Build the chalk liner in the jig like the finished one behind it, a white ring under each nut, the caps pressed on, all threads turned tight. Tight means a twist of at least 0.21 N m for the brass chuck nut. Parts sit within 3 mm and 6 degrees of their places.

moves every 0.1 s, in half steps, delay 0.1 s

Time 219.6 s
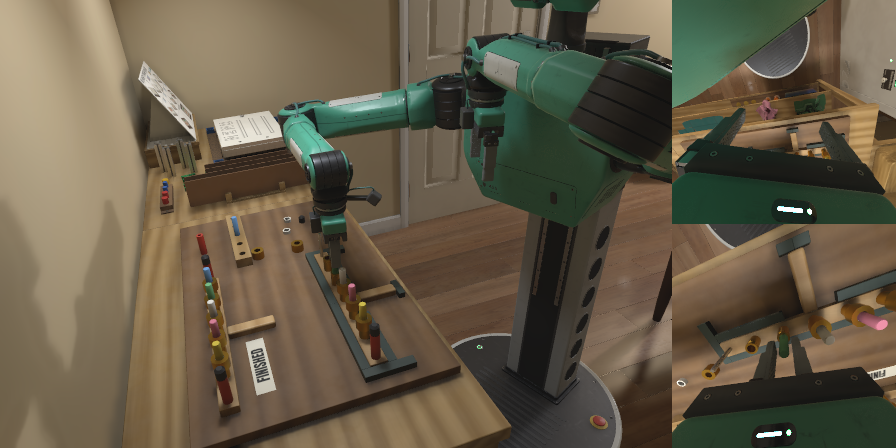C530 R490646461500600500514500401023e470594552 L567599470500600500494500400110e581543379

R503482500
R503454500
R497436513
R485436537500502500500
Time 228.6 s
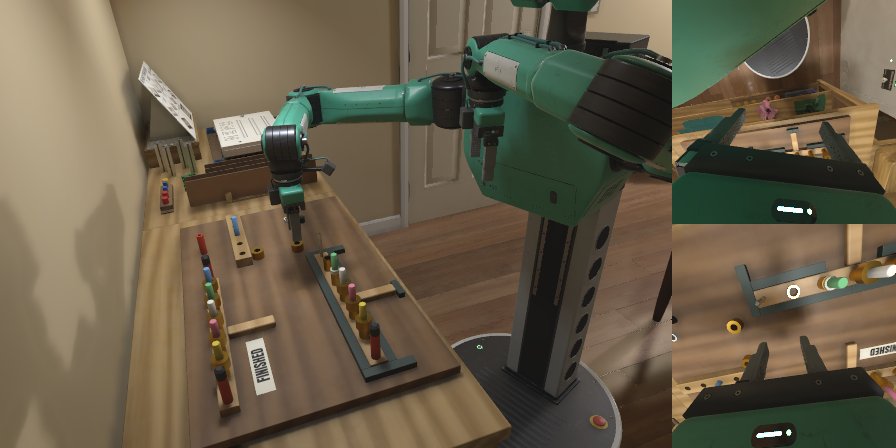C530 R465638481501600499523499403046e474589572 L567599470500600500494500400110e581543379

R413546568502514501500
R418552565500514500500
R426556558499512502500
R443552544500508503500
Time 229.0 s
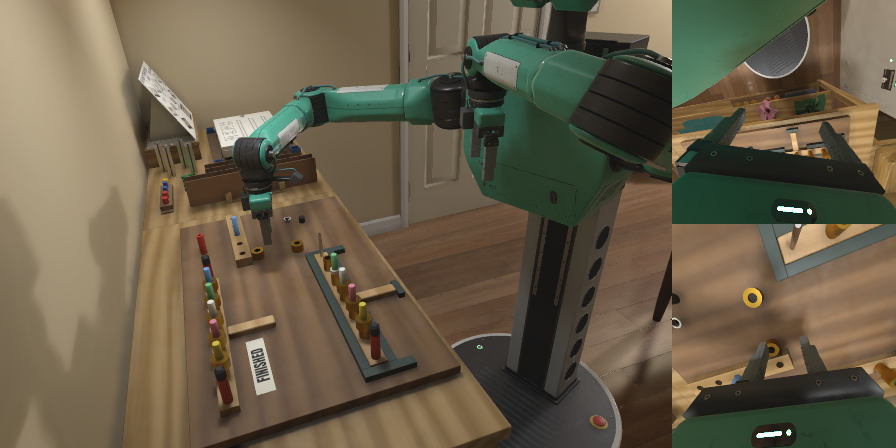C530 R446649496501600499513499401046e479591582 L567599470500600500494500400110e581543379

R470540524502504501500
R488524508
hold
hold
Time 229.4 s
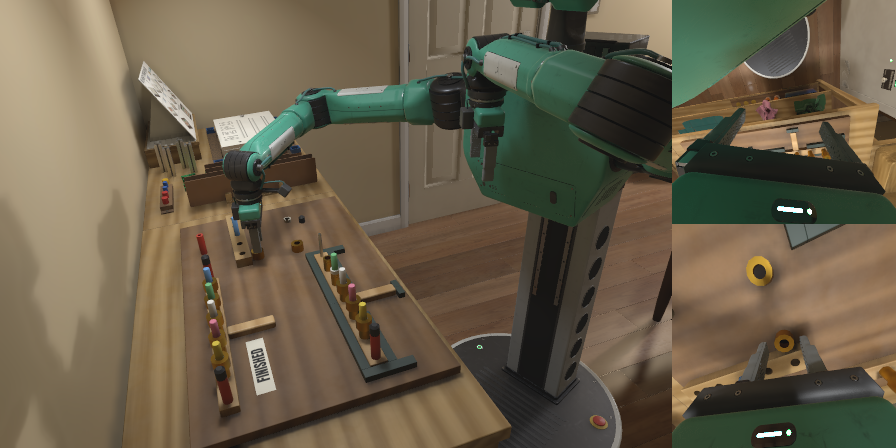C530 R439658501501600500510500401046e480594584 L567599470500600500494500400110e581543379

R503496500
hold
R503504500
R503516500500502500500
R503524500
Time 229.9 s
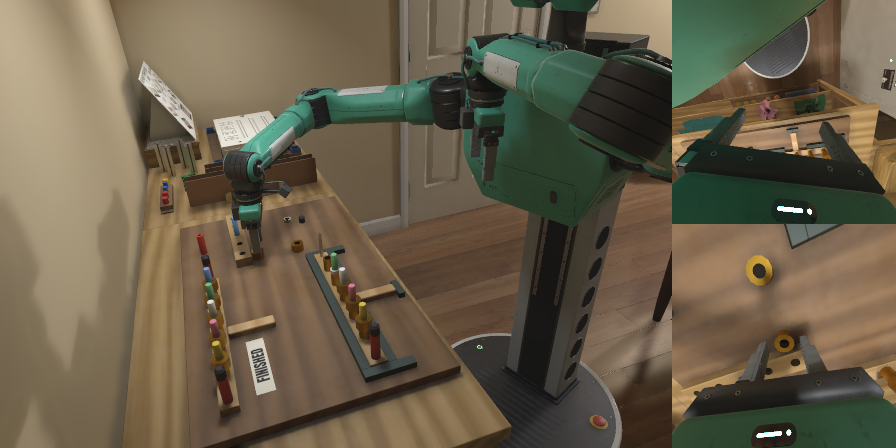C530 R439658501500600500510500401046e480594584 L567599470500600500494500400110e581543379

R502524501
R502520501
R503512500499502502500e497498495
R504504498499502502474
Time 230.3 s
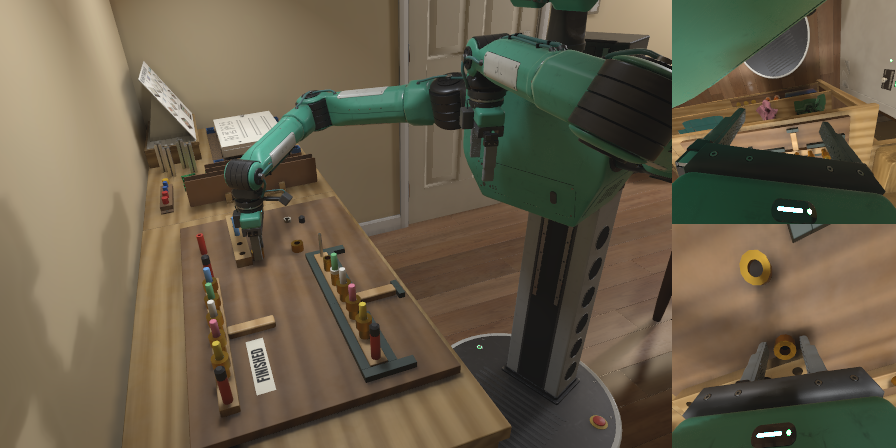C530 R439663501500600500509500400046e480595584 L567599470500600500494500400110e581543379

R503498500
hold
hold
R509486495500496500500
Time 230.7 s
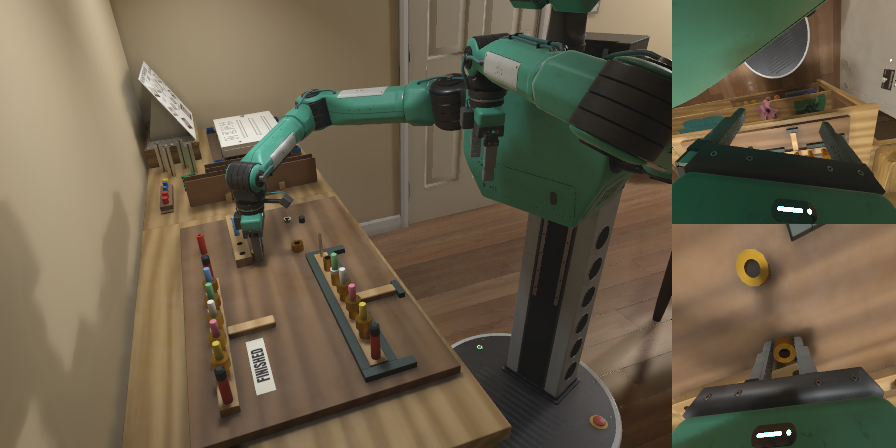C530 R439664501500600500509500400030e480595584 L567599470500600500494500400110e581543379

R523468485500490500500
R541448469500476500500
R562434453502462501500
R578430443502444501500
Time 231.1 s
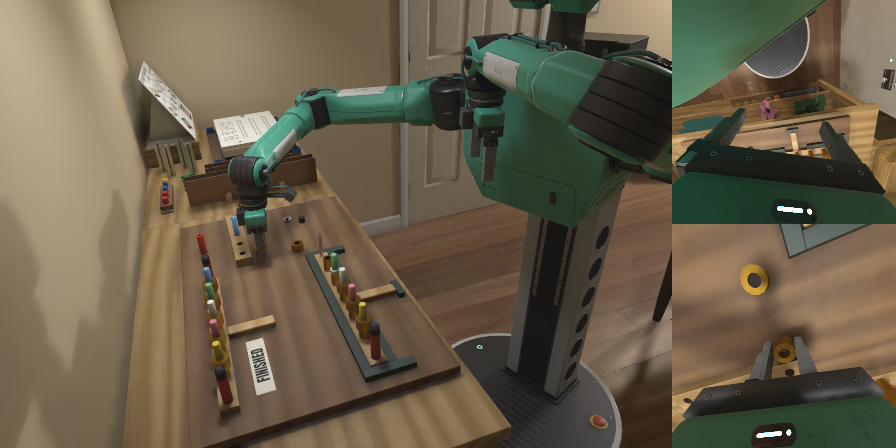C530 R444658498500600499518499402030e479593584 L567599470500600500494500400110e581543379

R584432435500428500500
R584436435500418500500
R587440434503416500500
R589442433503416500500e477482430
